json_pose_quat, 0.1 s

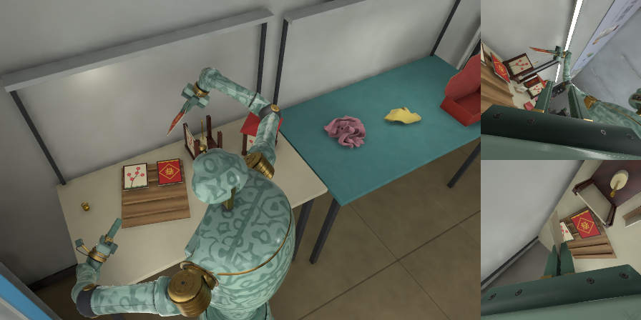R 487 -480 326, 49 32 -81, -81 -18 -56, 3. L 484 51 193, -8 -92 38, -54 37 76, 30. Base. Camera -204 544 1445, 24 -60 -77, -91 -41 3
{"right": {"position": [0.487, -0.480, 0.326], "rotation": [0.288, -0.762, 0.571, -0.103], "gripper": 0.003}, "left": {"position": [0.484, 0.051, 0.193], "rotation": [0.804, 0.521, -0.191, 0.214], "gripper": 0.030}, "base": [0.000, 0.000, 0.000]}

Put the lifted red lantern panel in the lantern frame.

{"right": {"position": [0.488, -0.511, 0.322], "rotation": [0.210, -0.692, 0.686, -0.077], "gripper": 0.000}, "left": {"rotation": [0.804, 0.522, -0.190, 0.215]}}
